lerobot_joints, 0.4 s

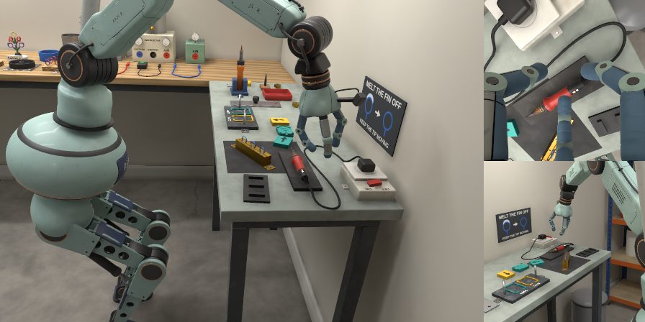R joints 33 33 71 15 52 118, 553 -329 103, 27 -5 -96, -90 -38 -23, 44, tips 0 -30 146, 26 15 146, -26 15 147. Torso joints 154. Base. Camera 243 -1090 462, 13 88 -46, 99 -12 6
{"j1.pos": 33.3, "j2.pos": 32.9, "j3.pos": 71.4, "j4.pos": 15.4, "j5.pos": 52.3, "j6.pos": 118.1, "grip.pos": 31, "thumb_x.pos": 0.0, "thumb_y.pos": -30.0, "thumb_z.pos": 146.4, "index_x.pos": 25.9, "index_y.pos": 14.7, "index_z.pos": 146.2, "middle_x.pos": -25.8, "middle_y.pos": 15.2, "middle_z.pos": 146.5, "t1.pos": 154.3, "forward.pos": 0.0, "left.pos": 0.0, "turn_left.pos": 0.0}

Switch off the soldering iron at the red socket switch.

{"j1.pos": 34.9, "j2.pos": 38.7, "j3.pos": 63.8, "j4.pos": 24.0, "j5.pos": 45.1, "j6.pos": 87.6, "grip.pos": 31, "thumb_x.pos": 0.0, "thumb_y.pos": -30.1, "thumb_z.pos": 146.8, "index_x.pos": 26.5, "index_y.pos": 15.0, "index_z.pos": 146.5, "middle_x.pos": -26.4, "middle_y.pos": 14.4, "middle_z.pos": 146.5, "t1.pos": 154.2, "forward.pos": -0.2, "left.pos": -0.1, "turn_left.pos": 0.0}
